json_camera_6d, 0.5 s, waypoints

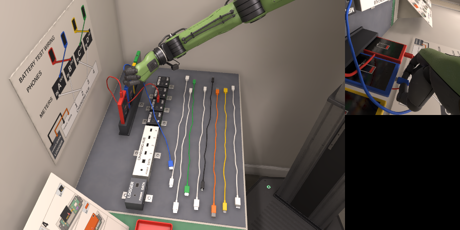R -177 -134 1026, -92 15 37, -17 69 -71, 0, tips 16 37 105, 19 57 107, 6 45 63, -10 43 56. Base. Camera 824, 0 -69 -73
{"arm": {"position": [-0.177, -0.134, 1.026], "rotation": [0.359, 0.713, 0.603, -0.171, 0.685, -0.708], "gripper": 0.000, "thumb": [0.016, 0.037, 0.105], "index": [0.019, 0.057, 0.107], "middle": [0.006, 0.045, 0.063], "ring": [-0.010, 0.043, 0.056]}, "base": [0.000, 0.000, 0.000]}

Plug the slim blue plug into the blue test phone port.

{"arm": {"position": [-0.174, -0.133, 1.031], "rotation": [0.355, 0.712, 0.607, -0.176, 0.688, -0.704], "gripper": 0.000, "thumb": [0.022, 0.055, 0.095], "index": [0.022, 0.039, 0.096], "middle": [0.006, 0.044, 0.063], "ring": [-0.010, 0.043, 0.056]}, "base": [0.000, 0.000, 0.000]}
